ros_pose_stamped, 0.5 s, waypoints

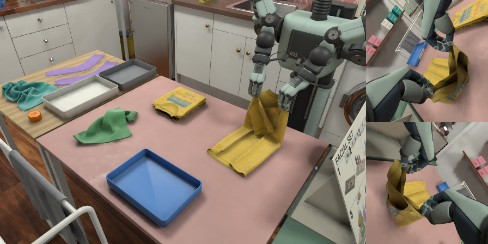R 437 -25 975, -3 -2 -100, 93 36 -4, 0, tips 13 43 101, 19 46 104, 4 48 104, -10 43 102. L 441 95 975, -3 1 -100, -92 39 3, 0, tips 13 -37 102, 17 -48 105, 3 -47 104, -10 -43 102. Base. Camera 1325 412 1534, -59 -55 -59, -68 73 0
right_pose: {position: {x: 0.4369, y: -0.0252, z: 0.9745}, orientation: {x: -0.566, y: -0.824, z: 0.016, w: 0.010}}
right_gripper: {position: 0.0000}
right_thumb: {thumb_x: 0.0129, thumb_y: 0.0429, thumb_z: 0.1005}
right_index: {index_x: 0.0186, index_y: 0.0465, index_z: 0.1044}
right_middle: {middle_x: 0.0035, middle_y: 0.0479, middle_z: 0.1044}
right_ring: {ring_x: -0.0103, ring_y: 0.0433, ring_z: 0.1022}
left_pose: {position: {x: 0.4409, y: 0.0946, z: 0.9747}, orientation: {x: 0.551, y: -0.835, z: -0.014, w: 0.009}}
left_gripper: {position: 0.0000}
left_thumb: {thumb_x: 0.0129, thumb_y: -0.0375, thumb_z: 0.1024}
left_index: {index_x: 0.0170, index_y: -0.0484, index_z: 0.1054}
left_middle: {middle_x: 0.0032, middle_y: -0.0469, middle_z: 0.1041}
left_ring: {ring_x: -0.0104, ring_y: -0.0429, ring_z: 0.1024}
base: {forward: 0.0000, left: 0.0000, turn_left: 0.000}

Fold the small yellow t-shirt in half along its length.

right_pose: {position: {x: 0.4777, y: -0.0271, z: 0.9724}, orientation: {x: -0.565, y: -0.824, z: 0.035, w: 0.023}}
right_thumb: {thumb_x: 0.0148, thumb_y: 0.0530, thumb_z: 0.0955}
right_index: {index_x: 0.0172, index_y: 0.0366, index_z: 0.1002}
right_middle: {middle_x: 0.0039, middle_y: 0.0431, middle_z: 0.1020}
right_ring: {ring_x: -0.0103, ring_y: 0.0432, ring_z: 0.1022}
left_pose: {position: {x: 0.4818, y: 0.0921, z: 0.9730}, orientation: {x: 0.550, y: -0.834, z: -0.032, w: 0.022}}
left_thumb: {thumb_x: 0.0148, thumb_y: -0.0528, thumb_z: 0.0951}
left_index: {index_x: 0.0166, index_y: -0.0349, index_z: 0.1001}
left_middle: {middle_x: 0.0037, middle_y: -0.0435, middle_z: 0.1029}
left_ring: {ring_x: -0.0104, ring_y: -0.0437, ring_z: 0.1024}
base: {forward: -0.0002, left: 0.0000, turn_left: 0.001}
